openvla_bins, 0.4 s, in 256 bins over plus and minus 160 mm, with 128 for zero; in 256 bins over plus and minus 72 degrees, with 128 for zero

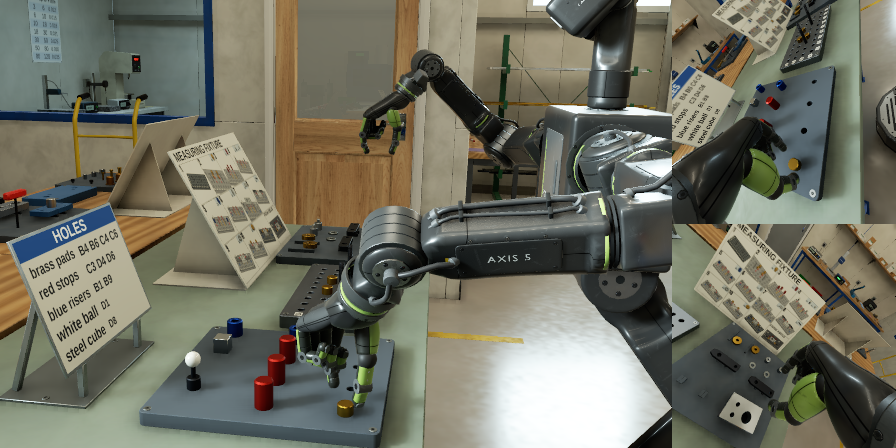R 103 -180 1577, -2 97 22, -100 -4 6, 28, tips 15 17 124, 15 76 125, 6 44 75, -10 40 66, -21 39 60. L 12 192 787, -2 98 22, 53 19 -83, 23, tips 16 -21 124, 15 -73 126, 7 -44 74, -10 -40 66, -21 -39 60. Base. Camera 399, 2 -97 -22

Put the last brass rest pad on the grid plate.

128 128 128 128 128 128 76 128 128 128 128 128 128 128 128 128 128 128 128 128 128 128 127 137 130 128 128 129 35 127 123 128 128 135 128 128 128 128 128 128 128 128 128 128 128 128 128
